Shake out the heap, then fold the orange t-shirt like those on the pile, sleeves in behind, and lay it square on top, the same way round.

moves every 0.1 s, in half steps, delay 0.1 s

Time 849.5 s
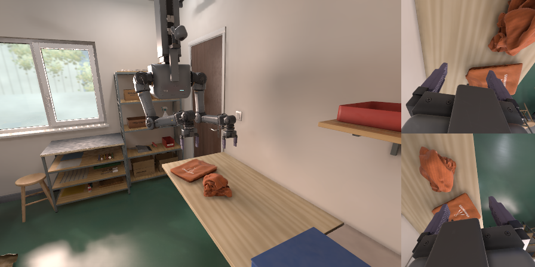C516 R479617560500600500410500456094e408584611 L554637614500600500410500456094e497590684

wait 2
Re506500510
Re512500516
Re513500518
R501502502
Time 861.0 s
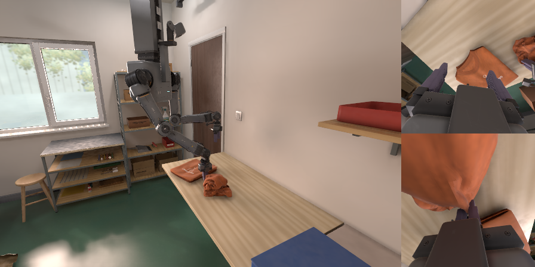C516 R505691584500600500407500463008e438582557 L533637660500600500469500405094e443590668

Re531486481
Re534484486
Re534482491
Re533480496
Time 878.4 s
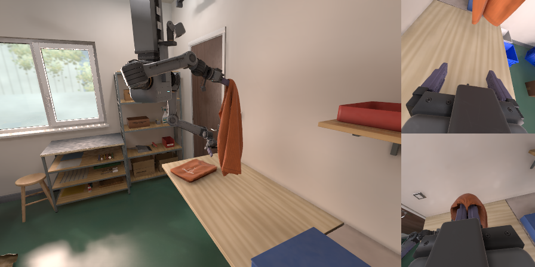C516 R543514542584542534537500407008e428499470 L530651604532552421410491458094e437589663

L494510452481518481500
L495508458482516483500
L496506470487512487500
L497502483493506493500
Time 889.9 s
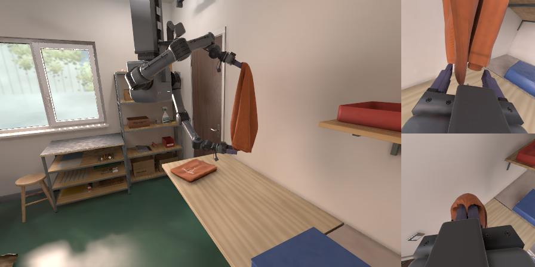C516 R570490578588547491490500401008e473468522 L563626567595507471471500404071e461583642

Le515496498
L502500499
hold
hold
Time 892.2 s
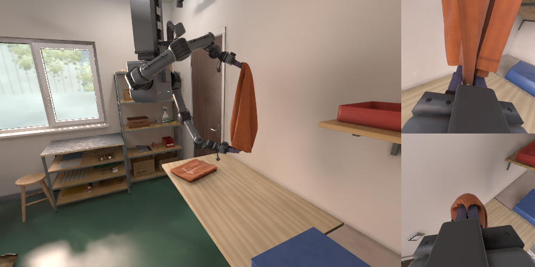C516 R570490578588547491490500401008e473468522 L565626567595507471471500404021e465582641

hold
hold
hold
hold
hold
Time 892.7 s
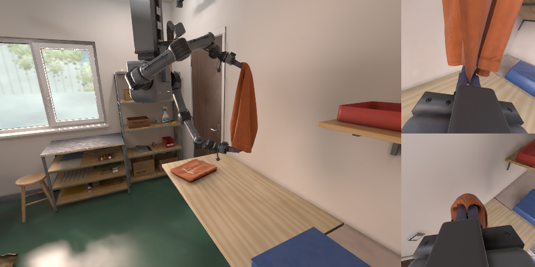C516 R570490578588547491490500401008e473468522 L565626567595507471471500404007e465582641

hold
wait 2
R496504482498500501500e488492484 L506486513505502497500
R490512457499500503500e476488465 L508468528511504495500
R484522432501500506500e470502439 L510450548517508494500
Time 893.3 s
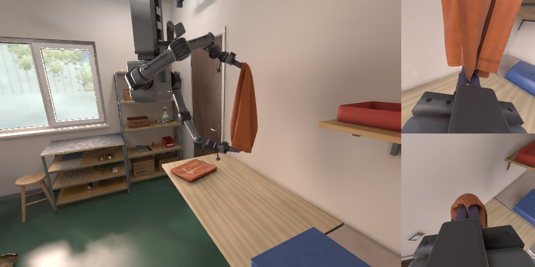C516 R570490577588547491490499401008e473468520 L565625568595507470470501405007e465582643

R477530413501498509500e467518424 L513434555524512493500
R475532405500498512500e463526420 L514428557527512490500
R476534407502498511500e458528425 L512426554527512490500
R478536410501498509500e457530430 L509424549527512490500
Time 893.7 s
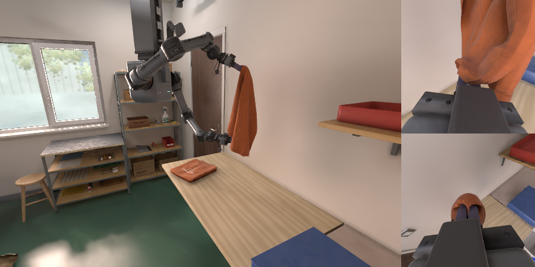C516 R565496559585552492491499400008e465470505 L568612579593508465464519409007e469585667

R479536412499498510500e457528437 L510422548526512489500
R478536418502498511500e457528445 L510424543526512489500
R478536422502500511500e458528451 L510426539527512490500
R478540426499500510500e459526457 L507426534527512490500
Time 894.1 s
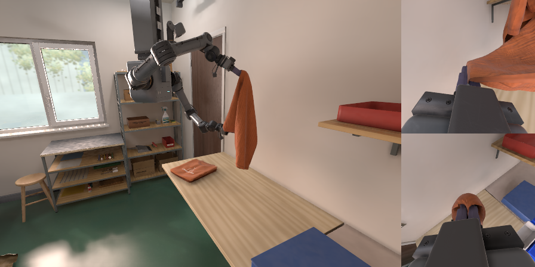C516 R560504540581559494493500400008e456477491 L569595590590509458458540418007e476580687

R479538431501498509500 L506422529527512490500
R478540438502498511500 L506424525525512492500
R478540445499498510500 L505424520525512492500
R478540453499498510500 L503424517527512490500
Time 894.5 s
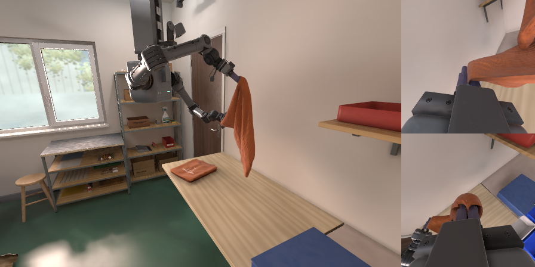C516 R555513524576565495494500400008e447483482 L571579596587512452455558432007e482572701

R478542460501500509500 L502424511527512490500
R477542470502500511500 L501424506525514492500
R476544477500500512500 L499422503523514491500
R477546479501500513500 L499420498522514489500
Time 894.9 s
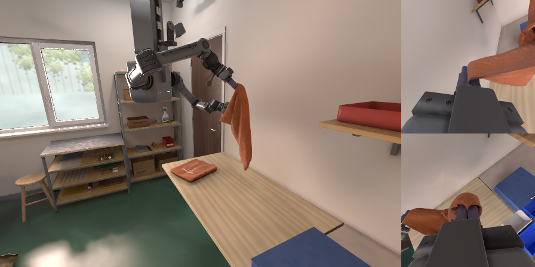C516 R550522516571570496495500400008e442487478 L571562599583517447454573450007e489562710

R477548481500500516500e489504493 L498422492520516490500
R477546481500500516500 L495420489518516491500
R476546484500500516500 L494420487517516490500e536450506
R476550484500500516500 L492420484517516490500
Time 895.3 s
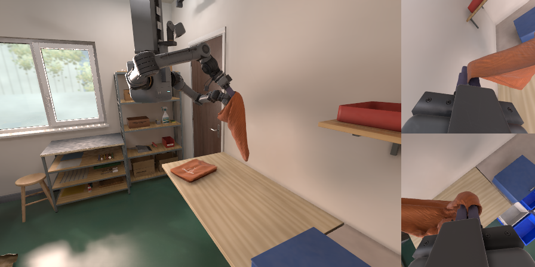C516 R545532511563578497495500400008e440489476 L570545598579519441455583467007e495552713

R479550485500500516500 L493420481518516491500
R479550485499500514500 L491420477518516491500
R480552486499500514500 L490422476520516490500
R478554488500500516500 L488422472520516490500
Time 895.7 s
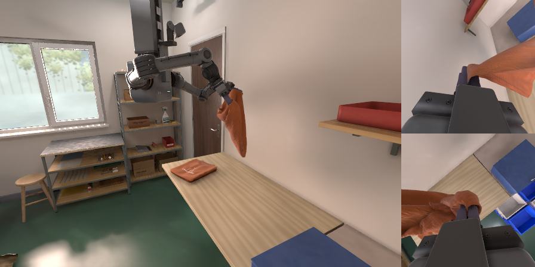C516 R540543508553584497495499400008e440492476 L569527594573521435459590484007e504542711

R481552488502500515500 L487420468518516491500
R484552489502500515500 L487418463518516491500
R485554491500500516500 L485418460520516490500
R486556492500500516500e513506506 L486420457520514490500
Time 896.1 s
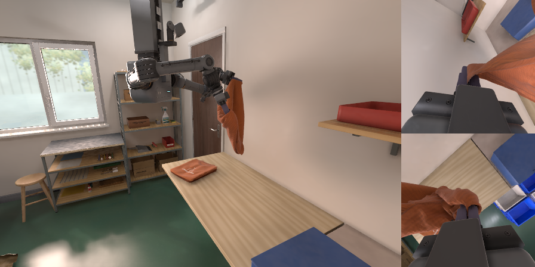C516 R536555505543590498495500400008e441496476 L566509587566525430466594501007e515530701

R486556492499500514500 L485420453518514491500
R489556493499500514500 L482418448518516491500
R491556496500500516500 L481420446518516491500
R494544499500500512500 L484436456514512492500e515430451
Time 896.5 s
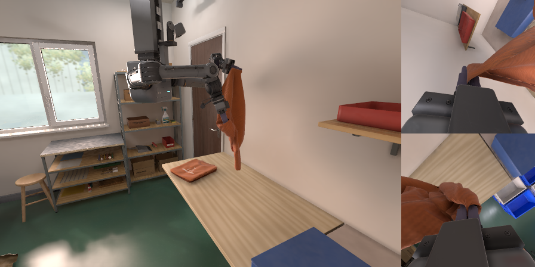C516 R533568504532595498495500400008e444498477 L562491576560531426474595518007e523514687

R496530498500500507500 L488456470509508495500e506440475
R497518499 L493478485505504497500
L500492496
hold
